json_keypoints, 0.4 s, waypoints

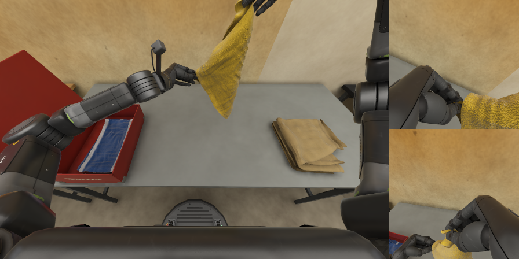R 516 -126 537, 0 71 -71, 100 0 0, 0, tips 16 44 124, 22 55 127, 2 53 125, -13 47 122, -28 49 109. L 550 -1 323, 31 -87 -37, -94 -34 2, 0, tips 15 -41 124, 21 -50 126, 4 -49 126, -13 -47 122, -28 -49 109. Base. Head 0 52. Camera 80 0 599, 60 0 -80, 0 -100 0
{"right": {"points": [516.0, -211.5, 622.0, 505.9, -126.4, 537.3, 525.9, -126.4, 537.3], "thumb": [15.7, 44.0, 123.9], "index": [21.6, 55.0, 126.9], "middle": [2.4, 52.7, 125.4], "ring": [-12.7, 47.2, 121.6], "little": [-27.5, 49.1, 109.3]}, "left": {"points": [512.5, 103.6, 367.3, 540.5, -4.8, 323.0, 559.3, 2.1, 322.6], "thumb": [14.6, -41.2, 124.1], "index": [21.3, -50.4, 125.7], "middle": [4.4, -48.5, 125.6], "ring": [-12.8, -46.6, 121.8], "little": [-27.8, -49.2, 109.1]}, "base": [0.0, 0.0, 0.000], "head": [0.001, 0.900]}

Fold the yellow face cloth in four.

{"right": {"points": [507.5, -213.9, 601.6, 497.3, -128.9, 516.8, 517.3, -128.9, 516.8], "thumb": [21.1, 82.2, 99.7], "index": [18.7, 27.3, 113.5], "middle": [4.8, 41.8, 119.8], "ring": [-12.6, 47.5, 121.3], "little": [-27.5, 50.1, 109.1]}, "left": {"points": [524.3, 119.7, 388.4, 547.1, 19.7, 325.3, 566.1, 25.8, 325.6], "thumb": [20.5, -81.7, 100.2], "index": [18.3, -26.9, 112.9], "middle": [5.2, -36.7, 118.1], "ring": [-12.8, -46.5, 121.8]}, "head": [0.001, 0.898]}
